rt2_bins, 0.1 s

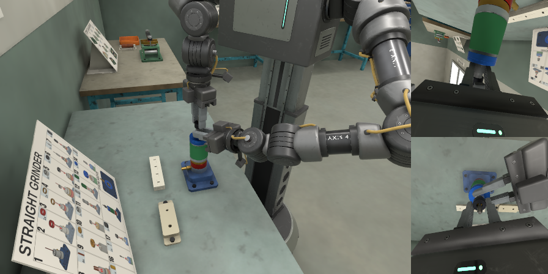R 400 -6 215, 0 0 -100, 26 97 0, 28. L 400 -1 179, -2 -97 -26, 100 -2 0, 22. Base. Camera 879 464 607, -61 -56 -55, -69 73 2

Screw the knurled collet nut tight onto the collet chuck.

0 128 128 128 128 128 91 209 128 128 128 128 128 128 255 128 128 128
